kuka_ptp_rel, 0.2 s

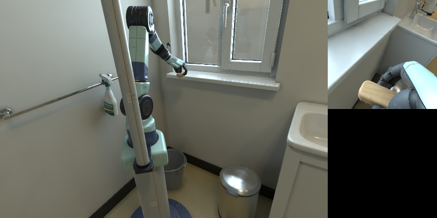R joints 39 18 22 99 127 -70 -42, 446 -299 989, 28 -21 -94, -59 -81 1, 31, tips 15 29 124, 23 75 125, 6 74 125, -10 43 56, -22 42 51. Camera -760 -73 1329, 89 -6 -44, -12 -99 -10

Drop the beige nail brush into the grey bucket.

PTP_REL {A1 -1.69, A2 0.34, A3 0.19, A4 5.80, A5 -0.53, A6 2.26, A7 6.79}
GRIP(16.1)
